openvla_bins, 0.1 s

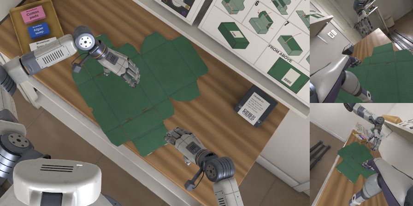R 81 165 1434, -21 18 96, -62 -78 1, 96, tips 15 -12 123, 21 106 124, 4 106 125, -13 107 122, -28 104 102. L -127 -89 1510, 12 42 90, -90 -34 28, 96, tips 15 12 123, 21 -106 124, 4 -106 125, -13 -107 122, -28 -104 102. Base. Camera 2385, 7 -34 -94

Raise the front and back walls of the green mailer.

128 128 128 128 128 128 255 128 128 128 128 128 128 128 128 128 128 128 128 128 128 128 128 128 128 128 128 128 255 128 128 128 128 128 128 128 128 128 128 128 128 128 128 128 128 150 128
